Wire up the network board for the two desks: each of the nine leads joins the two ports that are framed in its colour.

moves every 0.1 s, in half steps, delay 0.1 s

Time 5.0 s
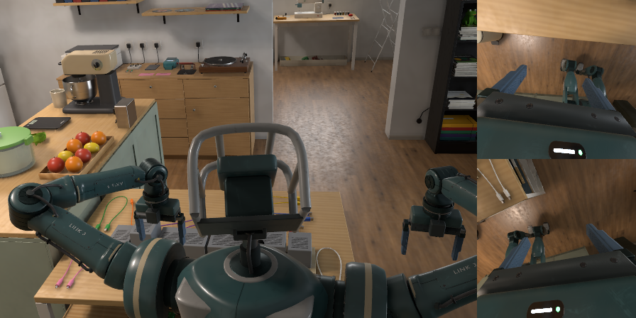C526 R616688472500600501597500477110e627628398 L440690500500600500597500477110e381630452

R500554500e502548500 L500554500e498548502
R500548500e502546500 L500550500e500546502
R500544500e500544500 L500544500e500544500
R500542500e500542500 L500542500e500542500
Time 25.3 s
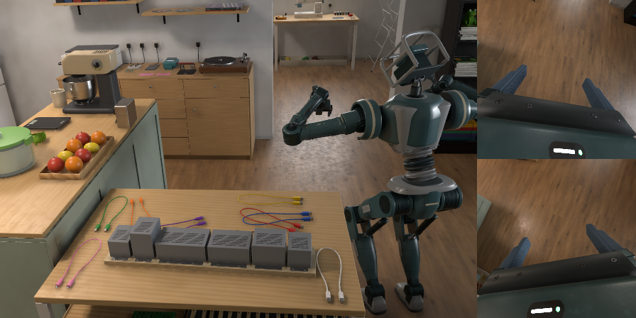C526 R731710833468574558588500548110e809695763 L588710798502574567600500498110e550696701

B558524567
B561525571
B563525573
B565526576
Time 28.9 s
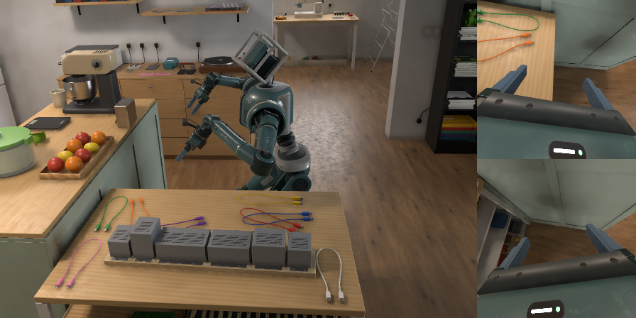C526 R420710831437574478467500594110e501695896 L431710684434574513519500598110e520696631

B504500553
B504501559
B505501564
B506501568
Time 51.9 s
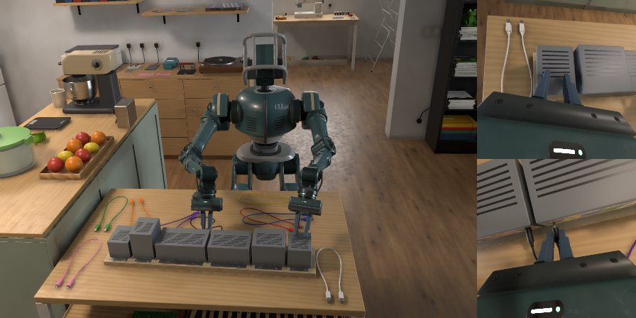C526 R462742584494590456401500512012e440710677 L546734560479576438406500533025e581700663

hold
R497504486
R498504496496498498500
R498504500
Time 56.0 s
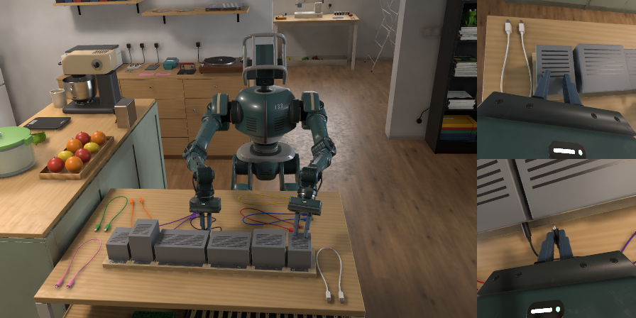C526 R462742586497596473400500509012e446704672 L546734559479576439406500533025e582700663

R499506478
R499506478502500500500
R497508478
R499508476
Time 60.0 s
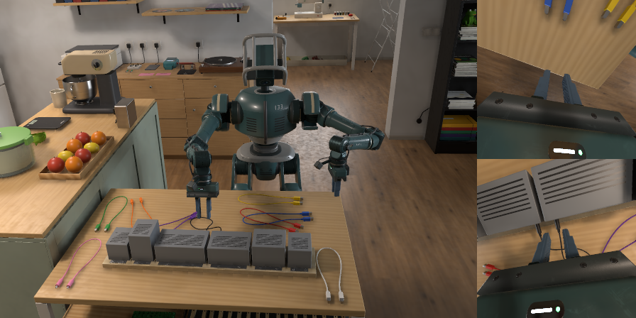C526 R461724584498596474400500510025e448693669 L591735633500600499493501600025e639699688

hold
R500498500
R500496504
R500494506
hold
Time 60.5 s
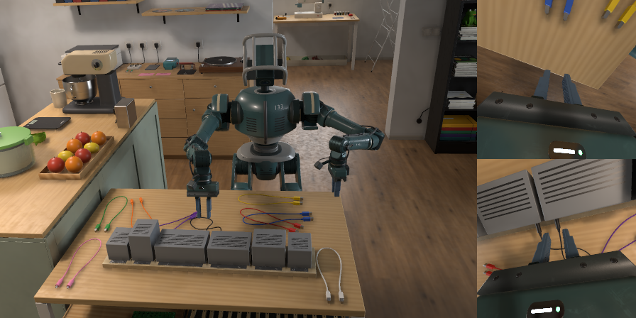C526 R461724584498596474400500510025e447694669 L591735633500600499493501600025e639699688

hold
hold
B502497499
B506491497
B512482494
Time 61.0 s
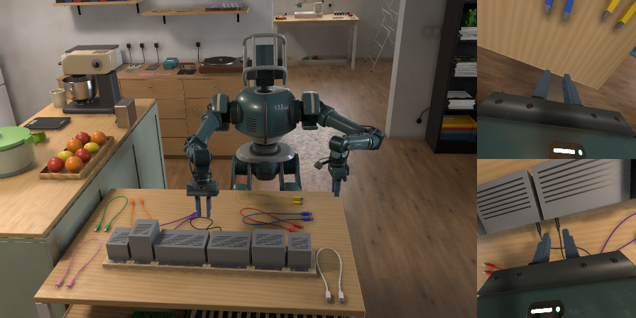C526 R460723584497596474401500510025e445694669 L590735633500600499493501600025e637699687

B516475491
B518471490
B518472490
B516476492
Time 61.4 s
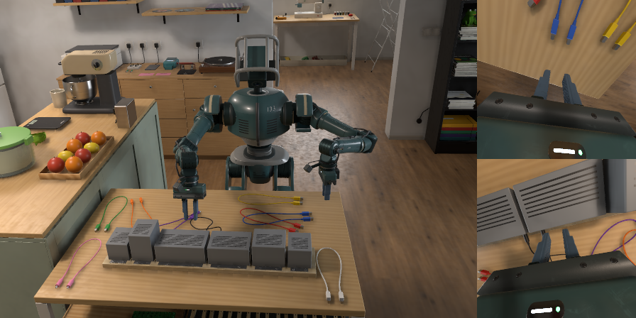C526 R445724580497596474401500513025e431694664 L576735625500600499495501600025e623699677

B510484494
B504494497
L502500502
hold
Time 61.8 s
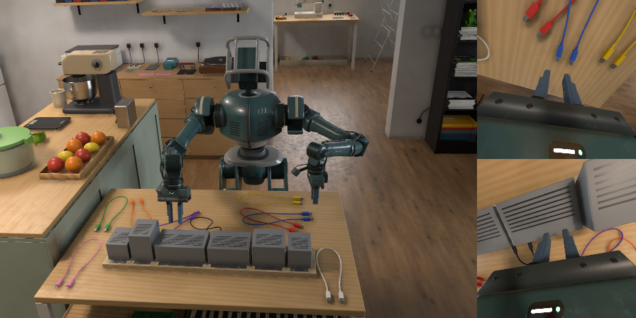C526 R436724577497597474401500514025e426694663 L568735620500600499497501600025e618699673

hold
hold
hold
hold
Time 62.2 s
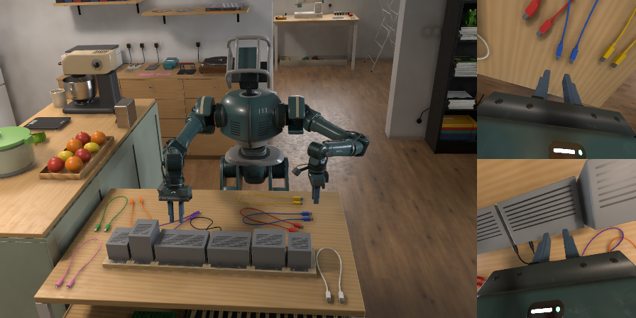C526 R437724577497596474401500514025e426694663 L568735621500600499497501600025e619699674

L498514500
L494532499500502500500
L492556499502504500500
L494572499502504500500
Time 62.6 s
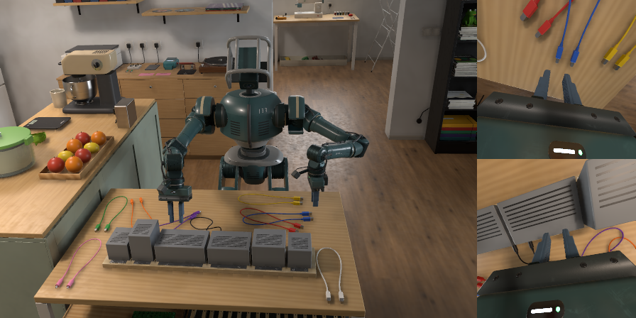C526 R436724577497596474401500514025e426694663 L567741620500600500498500600025e618701674

L496574498
L498566498
L498548500
L500530500
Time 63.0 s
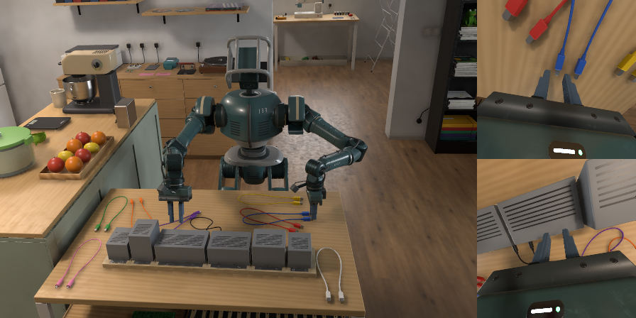C526 R436724577497596474401500514025e426694663 L567755620500600500499500600025e617706675

L500514500
hold
hold
L502498500500500500475
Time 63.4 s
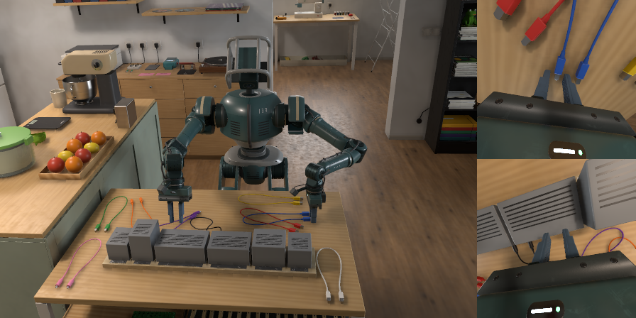C526 R436724577497596474401500514025e426694663 L567757620500600500499500600025e617707676

hold
hold
hold
hold
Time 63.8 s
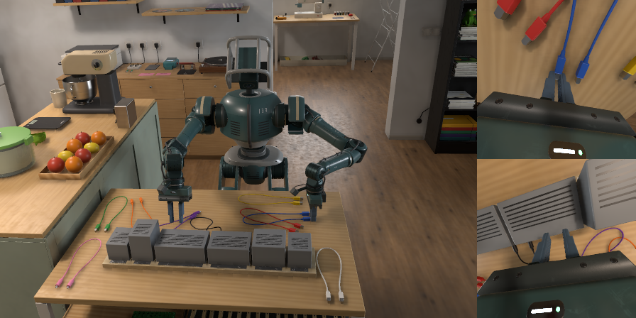C526 R436724577497596474401500514025e426694663 L567757620500600500499500600007e617707676

hold
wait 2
R508488505496498498504 L500484500
R521474514490494495500 L500464500
R538450525481488488500 L498428500498506504500
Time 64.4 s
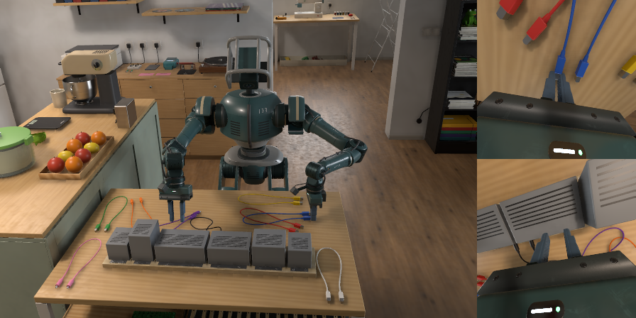C526 R439721579499596470401502512029e424696664 L567753620500600500499500600006e618705675

R555428537475482484500 L498398500495514506500
R570408548466478481500 L496370498485526513500
R581396555460474479500 L494356495475538518500
R583392557458474477500 L493348493460548521500e534450525
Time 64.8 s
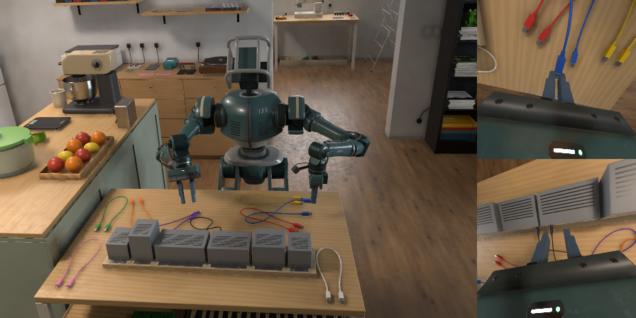C526 R453703588517585450402516494029e416703669 L566727619490599490517511598006e621697676

R585390557458474477500 L487346491446554521500
R585388557458476479500 L471344490435556518500
R585388559456478482500 L451342490429558514500
R585388559454478482500 L425340490424558508500
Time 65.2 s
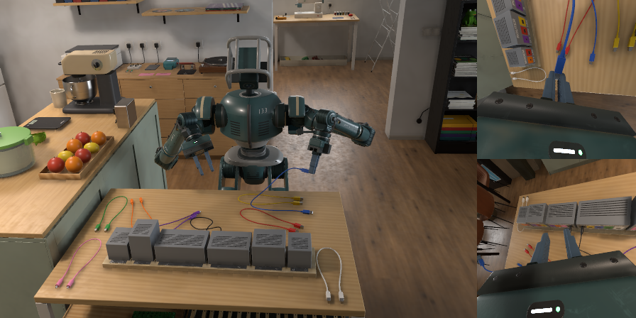C526 R471680601539562432408525470029e415706671 L560694617467584457548555569006e626689681

R583388559452480482500 L403338492422556503500
R581386559452482482500 L383336494419554497500
R581386561452482482500 L375336496415550493500e442466437
R582386563452484482500 L386336500411548491500e443460447
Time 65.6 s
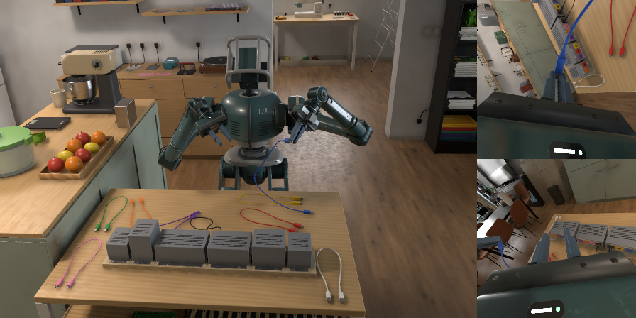C526 R488656614555530422417522449029e421705668 L537659616445551434565576505006e617683670

R579388562452486482500 L406338502411544487500
R579392556452488484500 L434350502417538487500
R574400548457490486500 L456370500427530488500
R563422531467494489500 L480408500445520491500
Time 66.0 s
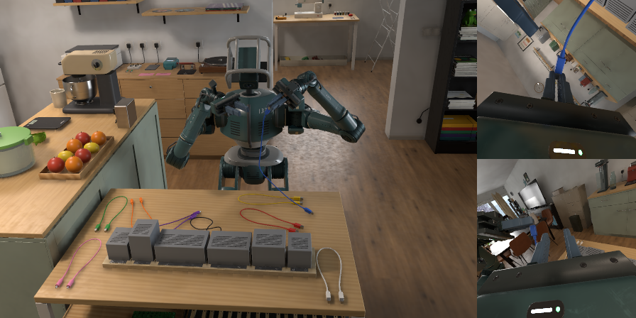C526 R505633627564496423424511436029e431700663 L521627616429516431565553445006e608676663

R551446512477496492500 L494444499465510495500
R534470497488496495500 L500474498484504497500
R517488491
R505498492
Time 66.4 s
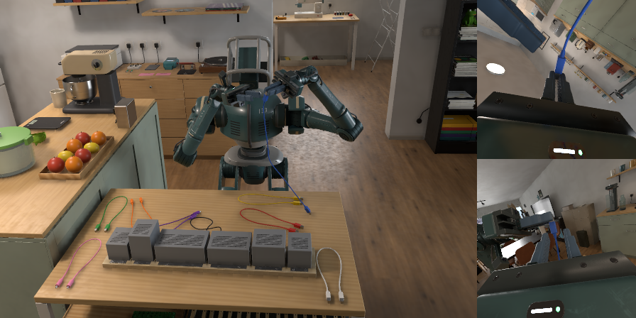C526 R513625628565485426426507433029e437698661 L521619616426507433563541434006e607675662

R502500496
hold
hold
R500500500
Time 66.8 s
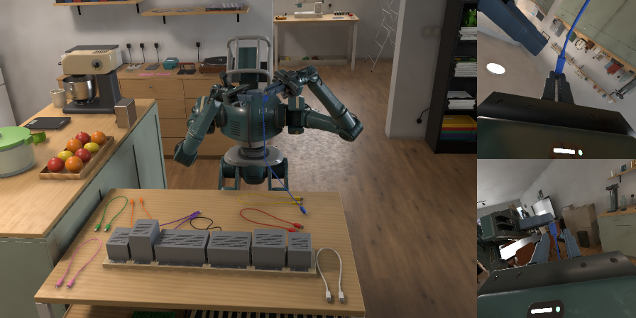C526 R513625627566485426426507433029e437698661 L521619616426507433563541434006e607675662

hold
R506500498498500500500
R515500491498500502500
R529500482498498504500
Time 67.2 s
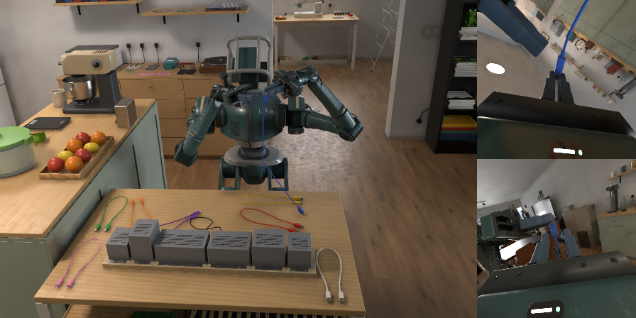C526 R515625626566485426426506433029e438698661 L521620616426507433563541434006e607675662

R538498473496498504500
R536498473498498502500
R524496478
R513496487
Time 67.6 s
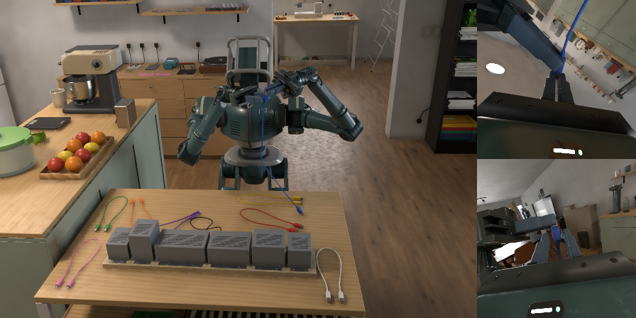C526 R522624621567486427427504432029e442696660 L521620616426507433563541435006e607675662

hold
hold
R500500500500500500471
hold
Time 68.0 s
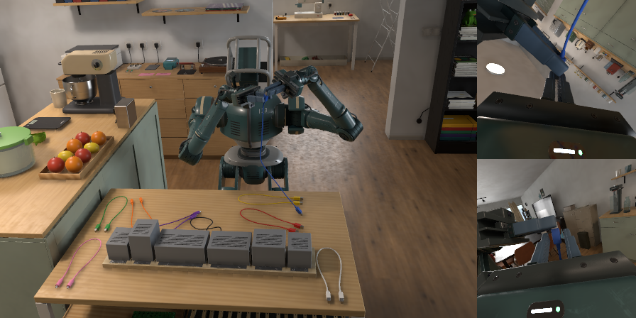C526 R522624620567486427427504432027e443696660 L521620616426507433563541434006e607675662

hold
hold
hold
hold
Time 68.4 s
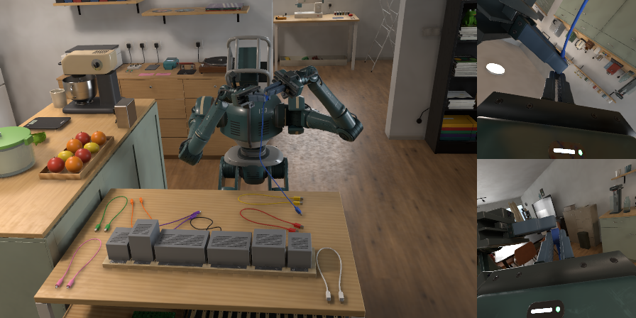C526 R522624620567486427427504432013e443696660 L521620616426507433563541434006e607675662

hold
hold
L500500500500500500518
hold
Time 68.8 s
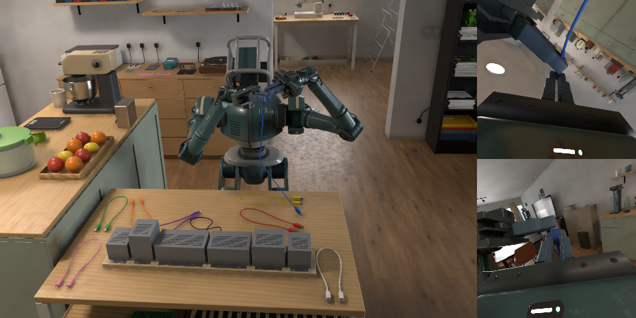C526 R522624620567486427427504432013e443696660 L521620616426507433563541434012e607675662

hold
hold
L502500500
L504496502
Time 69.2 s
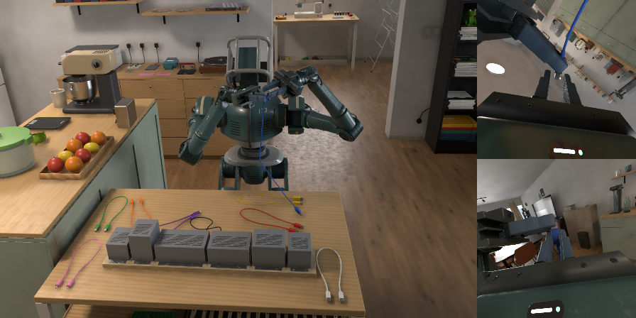C526 R522624620567486427427504432013e443696660 L521620616426507433563541434024e607675662

R494506499 L513492507
R483514493504502502500 L521486512
R465530485512506505500 L525488512
R443552473521510508500 L525494510502500498500
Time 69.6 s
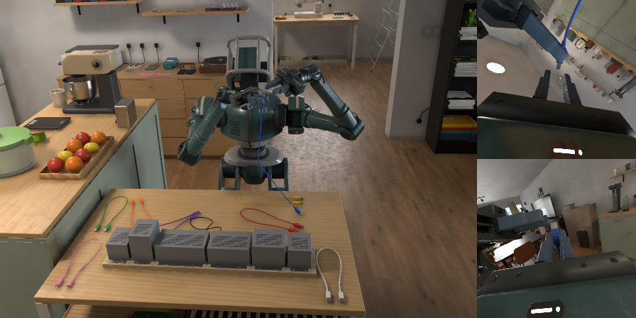C526 R519627619566490425425505434013e440697660 L525617618426507433563541434024e609674663

R423574462527512510500 L516514499503498494500
R404590456533514513500 L502540482507496489500
R394596453537518515500 L487572463509494483500
R392598453537518515500 L474598450510492479500
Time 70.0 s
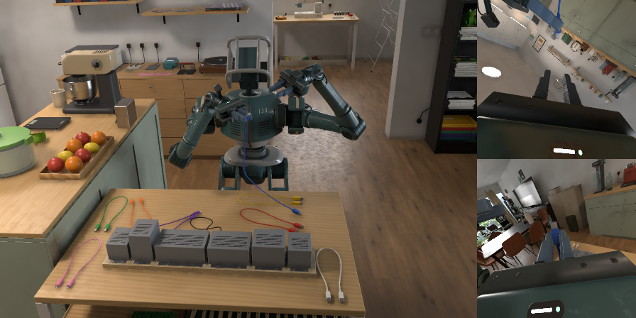C526 R499645610557513419418513444013e427702664 L526625615429515432568539438024e610676664

R394600455537520513500 L465614443514490479500
R394604457537520513500 L463618439514490477500
R402608462537520515500 L465618439514490477500
R413618469537522515500 L465618439514490477500
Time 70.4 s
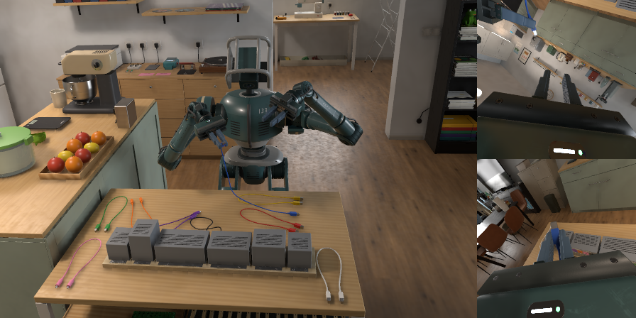C526 R477667600543540419410517461013e416707670 L518650602438534429578533447024e605681661

R426628478535524515500 L465620439514490477500
R435636485533524515500 L465618439514490477500
R441642491533524515500e474530530 L465618441516492477500
R441644493533526515500 L465618441516492477500
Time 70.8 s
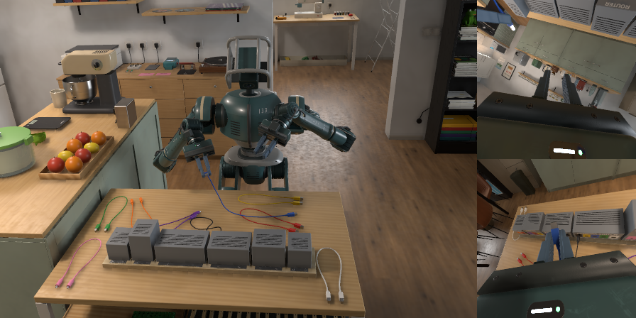C526 R462696596523563426403514482013e410713677 L511676590450551431586524455024e596686656

R441642495531526515500 L465618441514492477500
R443640495531526515500 L465616441514490477500
R449630492529524514500 L467614441514490477500
R457618488523520512500 L467616441514492477500
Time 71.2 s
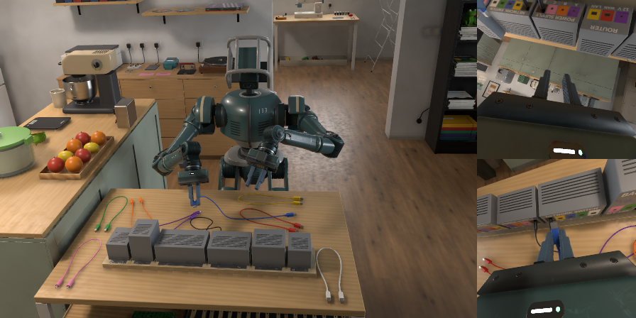C526 R450725595503580440400505503013e409719681 L503701577465567434592512463024e583689651

R468596483517514509500 L467612443514492479500
R480572478508508505500 L470604448512494481500
R490546479504504504500 L474592458511494485500
R497524486 L484580471507496489500
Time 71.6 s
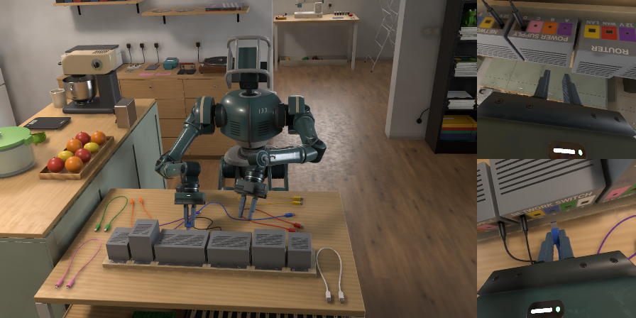C526 R445742590494585447401500511013e412722681 L497724566478577440595502468024e564692649

R499510492 L491562483503498494500
L495546492
L498532498
L500520500
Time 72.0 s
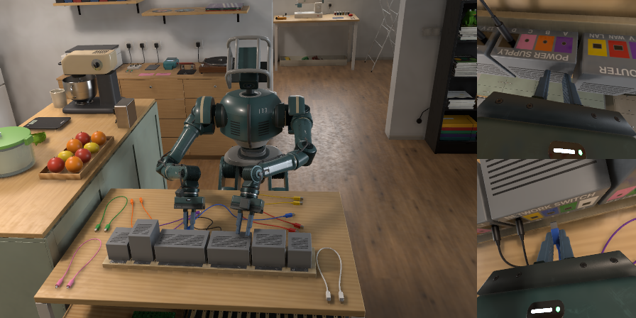C526 R445743589494585447401500511013e413722681 L496734564481579441595500469024e559696650

R500502500 L502516500
R500504498 L502518500
R500502498
hold
hold
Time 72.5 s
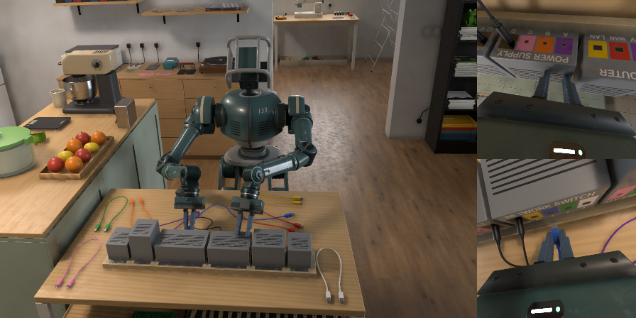C526 R445743589494585447401500511013e413722681 L496734564481578440595500469024e560696650

R499506488502498498500 L500526500
R500510478502496498500 L500534500
R500508474 L500540500
R498504478502498500500 L502548500
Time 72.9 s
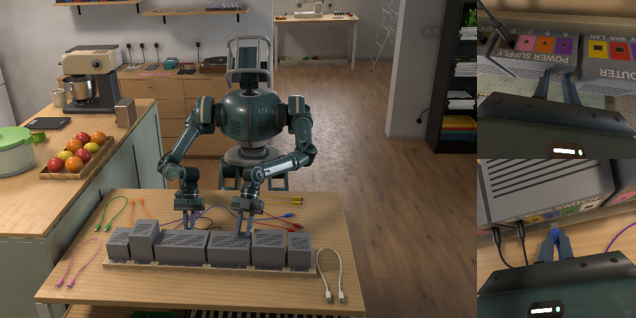C526 R445744586496585448400500509013e415721679 L496734565480577439595500469024e560696650

R496504480
R498506480 L502550500
R498504478
R498504478
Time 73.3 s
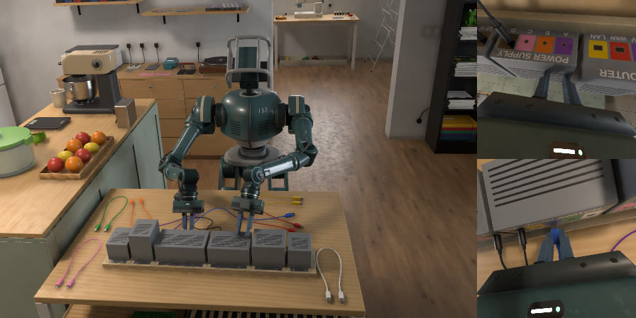C526 R445744583496586449400500509013e416720677 L496734565480576438595500469024e560697650

R498504478
R496502480
L500550500
hold
